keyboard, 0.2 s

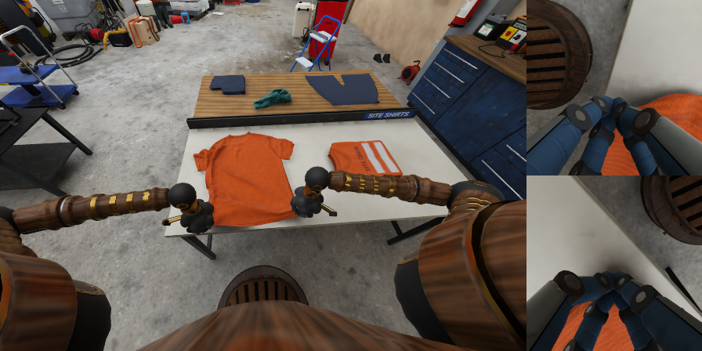R 181 770 329, 0 100 0, -99 0 -11, 0, tips 0 -10 179, 8 0 183, -1 9 181, -12 2 181. L -255 771 265, 0 100 0, -91 0 42, 0, tips 0 6 181, 10 -2 182, -2 -8 183, -11 1 177. Base. Head -5 55. Camera 836, 0 82 57, 100 0 0

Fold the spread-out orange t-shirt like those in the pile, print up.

R> d1 f9 s4 L> d1 f9 s3
